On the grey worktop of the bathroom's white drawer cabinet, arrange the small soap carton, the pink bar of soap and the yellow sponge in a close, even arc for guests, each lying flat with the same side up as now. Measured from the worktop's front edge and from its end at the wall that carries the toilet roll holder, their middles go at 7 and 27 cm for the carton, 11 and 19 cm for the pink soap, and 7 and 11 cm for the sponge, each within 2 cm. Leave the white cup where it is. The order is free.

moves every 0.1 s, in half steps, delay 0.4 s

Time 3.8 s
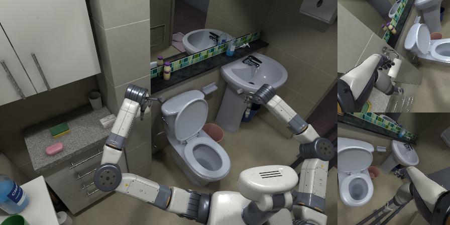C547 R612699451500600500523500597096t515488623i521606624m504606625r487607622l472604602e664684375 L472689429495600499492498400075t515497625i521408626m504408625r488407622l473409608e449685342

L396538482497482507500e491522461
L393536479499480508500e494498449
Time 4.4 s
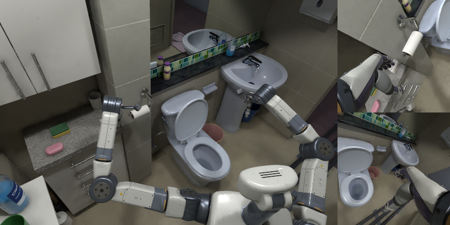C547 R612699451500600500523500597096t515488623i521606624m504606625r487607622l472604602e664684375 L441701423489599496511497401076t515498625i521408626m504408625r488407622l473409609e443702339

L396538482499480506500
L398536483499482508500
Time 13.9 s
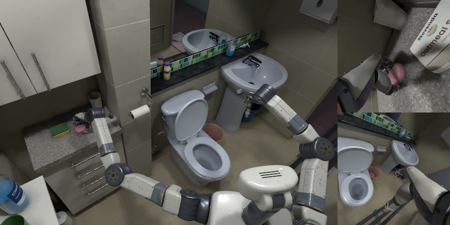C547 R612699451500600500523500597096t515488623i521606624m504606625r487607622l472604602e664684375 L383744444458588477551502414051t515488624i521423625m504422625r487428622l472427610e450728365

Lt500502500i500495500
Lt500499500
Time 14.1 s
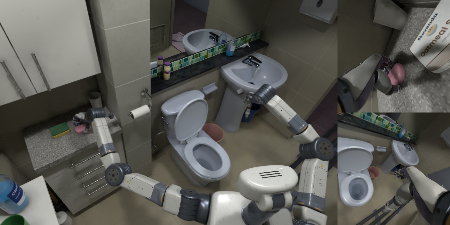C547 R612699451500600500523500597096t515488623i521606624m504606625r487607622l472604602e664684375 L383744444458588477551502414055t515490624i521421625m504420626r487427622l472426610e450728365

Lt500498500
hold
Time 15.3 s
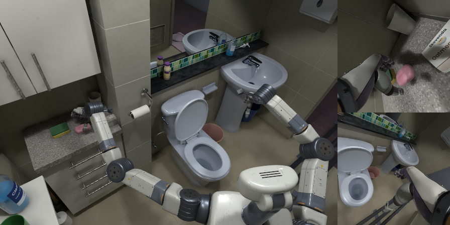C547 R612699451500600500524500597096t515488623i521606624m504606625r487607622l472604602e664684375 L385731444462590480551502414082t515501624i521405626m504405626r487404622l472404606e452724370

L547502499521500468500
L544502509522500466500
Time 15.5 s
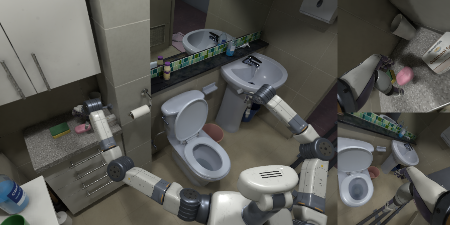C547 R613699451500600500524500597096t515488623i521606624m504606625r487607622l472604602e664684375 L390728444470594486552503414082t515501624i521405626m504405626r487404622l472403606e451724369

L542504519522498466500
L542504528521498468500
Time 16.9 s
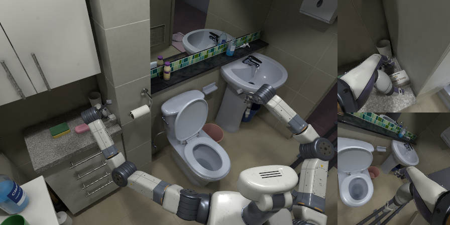C547 R612699451500600500523500597096t515488623i521606624m504606625r487607622l472604602e664684375 L418729458535589530556506417082t515501624i521405626m504405626r487404622l472403606e455738371

L500520500
L500538500
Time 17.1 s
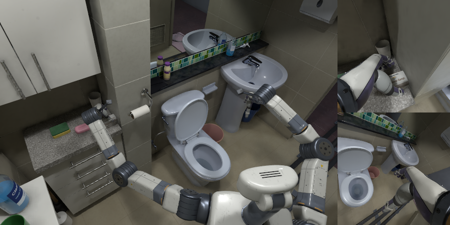C547 R612699451500600500523500597096t515488623i521606624m504606625r487607622l472604602e664684375 L419729458537587532557506418082t515501624i521405626m504405626r487404622l472403606e455739371

L499550502500498500500
L499548502
L500540500
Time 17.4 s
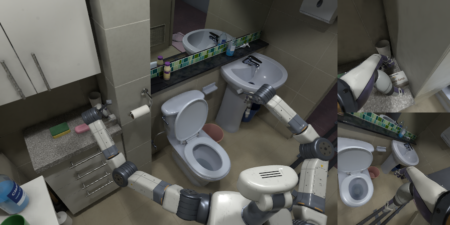C547 R612699451500600500523500597096t515488623i521606624m504606625r487607622l472604602e664684375 L419730458537587532557506418082t515501624i521405626m504405626r487404622l472403606e455739371

L500530500
L498516499
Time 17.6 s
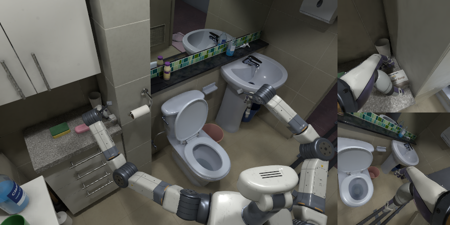C547 R612699451500600500523500597096t515488623i521606624m504606625r487607622l472604602e664684375 L419733458537587532557506418082t515501624i521405626m504405626r487404622l472403606e456741371

L500508500
hold
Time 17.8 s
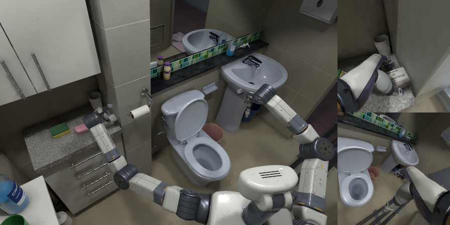C547 R612699451500600500523500597096t515488623i521606624m504606625r487607622l472604602e664684375 L419738459537587533558506419082t515501624i521405626m504405626r487404622l472403606e457745370

hold
hold
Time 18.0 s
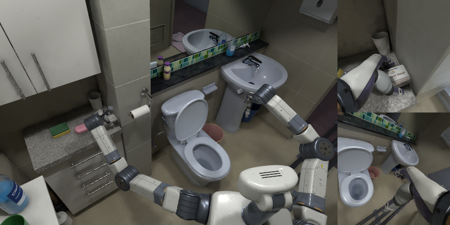C547 R612699451500600500523500597096t515488623i521606624m504606625r487607622l472604602e664684375 L419741459537587533558506419082t515501624i521405626m504405626r487404622l472403606e457747370

Lt500487500i500511500m500511500r500511500l500510503
Ll500511503
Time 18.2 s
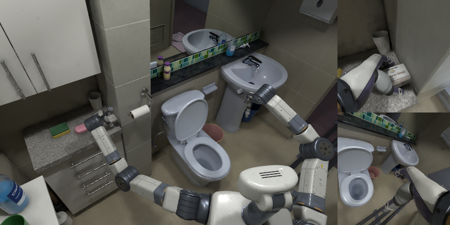C547 R612699451500600500523500597096t515488623i521606624m504606625r487607622l472604602e664684375 L419742458537587533558506419082t515501624i521405626m504405626r487404622l472403606e458748370

Lt500488500i500511500m500511500r500511500
Lt500498500i500499500m500500499
Lt500492500i500503500m500501499r500504500l500503500
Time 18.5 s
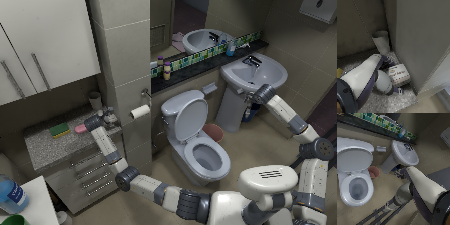C547 R612699451500600500523500597096t515488623i521606624m504606625r487607622l472604602e664684375 L419742459537587532558506419082t515501624i521405626m504405626r487404622l472403606e458748370

Lt500485499i500506500m500503499
Lt501482499i500509500
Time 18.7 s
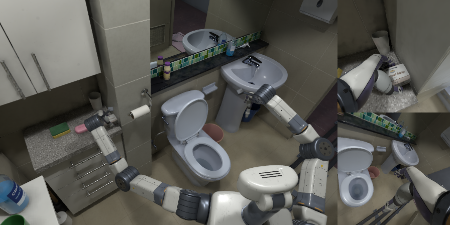C547 R612699451500600500523500597096t515488623i521606624m504606625r487607622l472604602e664684375 L419742459537587532558506419065t515493624i521413626m504413626r487412622l472411609e458748370

Lt500482498i500510499m500505500
Lm500506500r500503499
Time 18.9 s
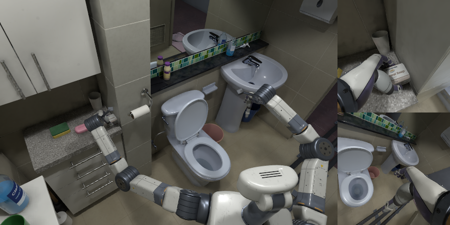C547 R612699451500600500523500597096t515488623i521606624m504606625r487607622l472604602e664684375 L419742459537587532558506419060t515490624i521415626m504415626r487415622l472414609e458748370

Ll501501500
hold
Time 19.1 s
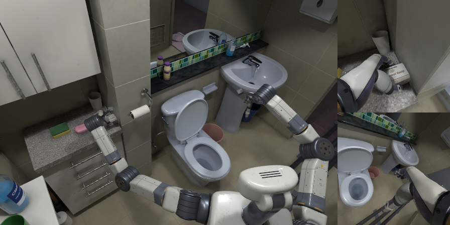C547 R612699451500600500523500597096t515488623i521606624m504606625r487607622l472604602e664684375 L419742459537587532558506419059t516488624i521415626m504415625r487416622l472416609e458748370

L500500500500498500500t500484498
Lt500485498i500508500m501504499l500501500
Lt500486498
L500496500t500484498
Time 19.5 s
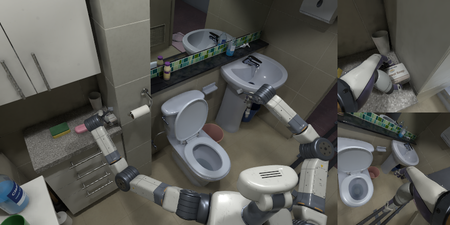C547 R612699451500600500523500597096t515488623i521606624m504606625r487607622l472604602e664684375 L419742459537587532558506419057t516488625i521416625m504416625r487417622l472416609e458748370

L500482500t500483498i500509500
L500462500t500482498m500505500
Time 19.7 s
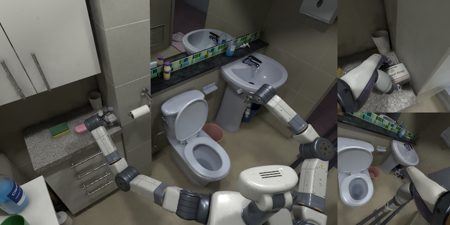C547 R612699451500600500523500597096t515488623i521606624m504606625r487607622l472604602e664684375 L419742459536587533558506419057t516488625i521416625m504416625r487417621l473417609e458748370

L500446500r501503500
L500438500
L500442500
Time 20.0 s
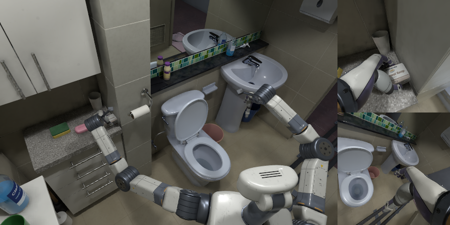C547 R612699451500600500523500597096t515488623i521606624m504606625r487607622l472604602e664684375 L419742459536587533558506419057t516488624i521416625m504416625r487417621l472417609e458748370

L500450500
L501472498
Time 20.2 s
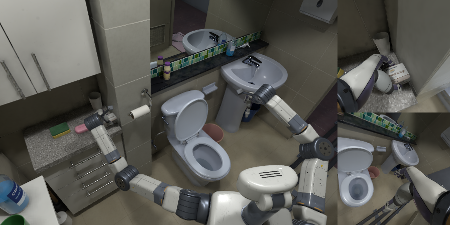C547 R612699451500600500523500597096t515488623i521606624m504606625r487607622l472604602e664684375 L419740459536587533558506419057t516488625i521416626m504416625r487417621l472417609e457746370

L500488500
hold
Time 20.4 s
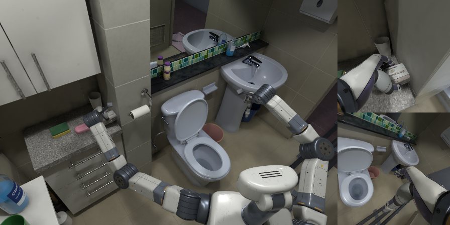C547 R612699451500600500523500597096t515488623i521606624m504606625r487607622l472604602e664684375 L419733459536587533558506419057t515488625i521416626m504416625r488417621l472417609e456742371

hold
hold
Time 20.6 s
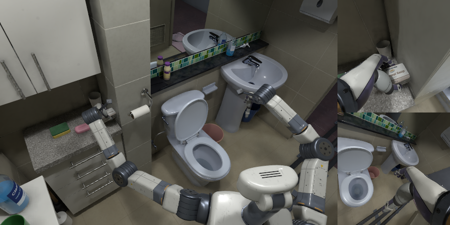C547 R612699451500600500523500597096t515488623i521606624m504606625r487607622l472604602e664684375 L419728459536587533558506419057t515488625i521416626m504416625r488417621l473417609e455738371

L481498483500494500500
L457500463500486500500
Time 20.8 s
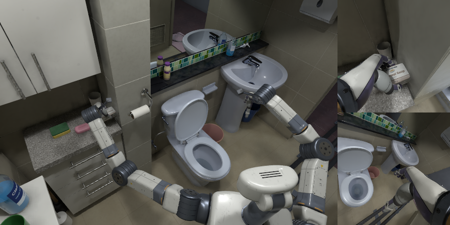C547 R612699451500600500523500597096t515488623i521606624m504606625r487607622l472604602e664684375 L419726459536587533558506419057t515488625i521416626m504416625r488417621l473417609e455737372

L432500446500478500500
L423500437500474500500
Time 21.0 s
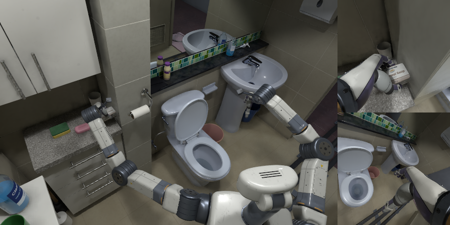C547 R612699451500600500523500597096t515488623i521606624m504606625r487607622l472604602e664684375 L419727459536587533558506419057t515488625i521416626m504416625r488417621l473417609e455737372

L416498432500472500500
L415500430500470500500
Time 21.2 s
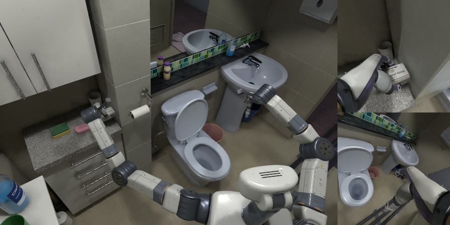C547 R612699451500600500523500597096t515488623i521606624m504606625r487607622l472604602e664684375 L418727458536587533559506420057t515488625i521416626m504416625r488417621l473417609e455737371

L414500429500470500500
L415500431498470499500
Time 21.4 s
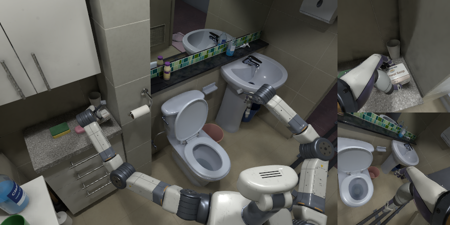C547 R612699451500600500523500597096t515488623i521606624m504606625r487607622l472604602e664684375 L410727451533587537567506426057t515488625i521416626m504416625r488417621l473417609e453737368

L415500431497470501500
L416504432499472502500
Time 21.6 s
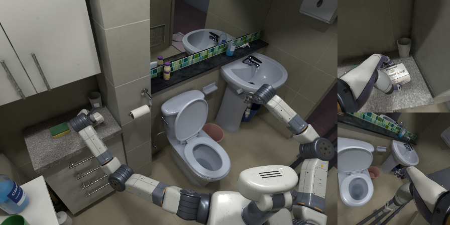C547 R612699451500600500523500597096t515488623i521606624m504606625r487607622l472604602e664684375 L401727444529587540574506433057t515488625i521416626m504416625r488417621l473417609e452738366

L428522441499476502500
L443542455500480500500t501482497m500505499l499501500
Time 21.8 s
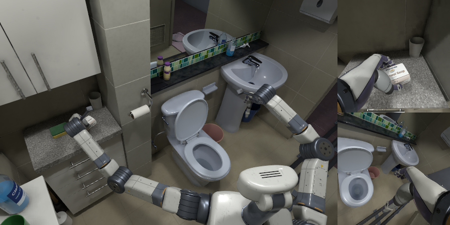C547 R612699451500600500523500597096t515488623i521606624m504606625r487607622l472604602e664684375 L392727437525587543580506441057t515488625i521416626m504416625r488417621l473417609e451738363

L468558475
L487560490
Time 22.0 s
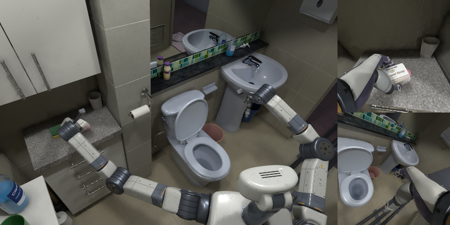C547 R612699451500600500523500597096t515488623i521606624m504606625r487607622l472604602e664684375 L384727431521587545586506449057t515488625i521416626m504416625r488417621l473417609e450737362

L498552499497498501500
L502540501
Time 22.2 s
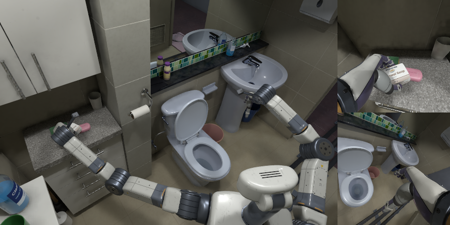C547 R612699451500600500523500597096t515488623i521606624m504606625r487607622l472604602e664684375 L378728426518587546589506455057t515488625i521416626m504416625r488417621l473417609e449736360

L502522501
hold
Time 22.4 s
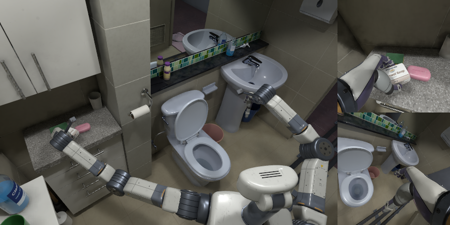C547 R612699451500600500523500597096t515488623i521606624m504606625r487607622l472604602e664684375 L374734423516587547591506459057t516488624i521416626m504416625r488417621l472417609e450739360

hold
Lt500487499i500507500m500504500r500502500l500501500
